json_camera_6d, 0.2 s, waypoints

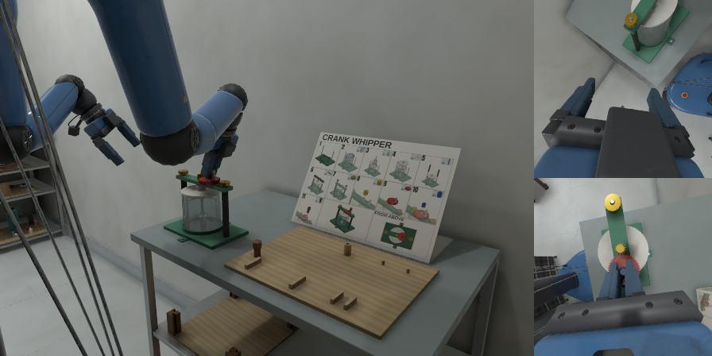R -160 -18 1065, -33 79 52, 66 -20 73, 13. L -413 -79 1139, 55 73 40, -20 58 -79, 94. Base. Camera 453, 0 -96 -27
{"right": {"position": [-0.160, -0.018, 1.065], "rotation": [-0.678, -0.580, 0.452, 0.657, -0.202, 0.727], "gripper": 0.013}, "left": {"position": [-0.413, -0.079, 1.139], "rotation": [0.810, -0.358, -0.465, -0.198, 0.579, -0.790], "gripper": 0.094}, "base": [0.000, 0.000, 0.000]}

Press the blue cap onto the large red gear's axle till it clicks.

{"right": {"position": [-0.160, -0.006, 1.068], "rotation": [-0.677, -0.576, 0.457, 0.658, -0.197, 0.727], "gripper": 0.000}, "left": {"position": [-0.412, -0.079, 1.141], "rotation": [0.810, -0.358, -0.465, -0.199, 0.578, -0.792], "gripper": 0.094}, "base": [0.000, 0.000, 0.000]}
